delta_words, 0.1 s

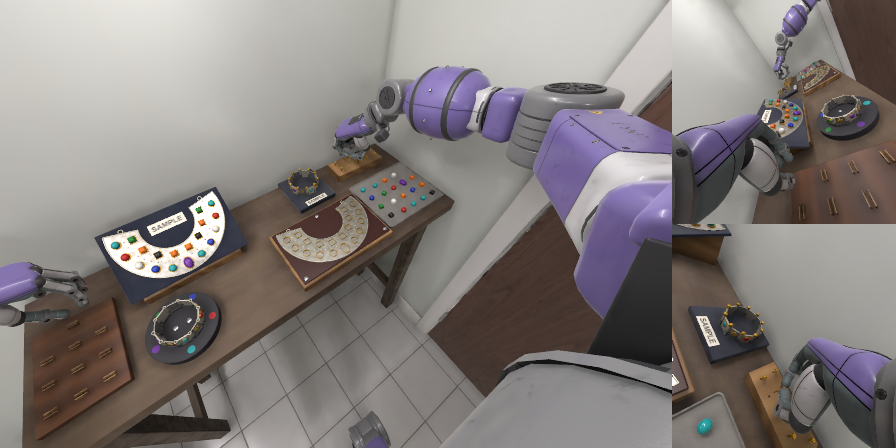R 40 452 591, 6 99 13, -90 0 44, 0, tips 18 37 106, 19 54 108, 6 44 67, -10 40 60. L -455 432 164, 12 98 16, -60 20 -78, 16, tips 15 -31 124, 24 -61 125, 6 -62 125, -10 -40 66. Base. Head -34 52. Camera 506, 0 79 62, 100 0 0

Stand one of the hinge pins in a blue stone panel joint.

R left 14 up 27 near 17 tipaway 0t501503499i500498498m500501498r500501499 L right 0 open 1t500500500i500499500m500500500r500500500
